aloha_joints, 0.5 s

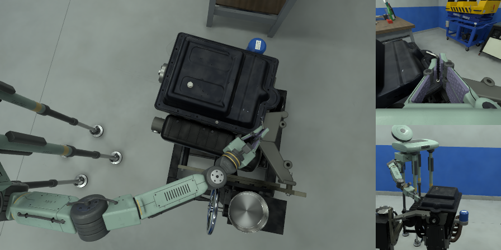R joints -47 116 -144 51 -127 -21 88, 515 831 1019, -12 95 -29, 99 13 -1, 4. Torso joints 617. Camera 476 552 1885, -14 9 -99, 56 83 0
[-0.827, 2.026, -2.521, 0.890, -2.215, -0.364, 1.534, 0.03, 0.617]

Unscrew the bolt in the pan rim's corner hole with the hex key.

[-0.831, 1.964, -2.087, 1.092, -2.335, 0.648, 1.553, 0.00, 0.617]
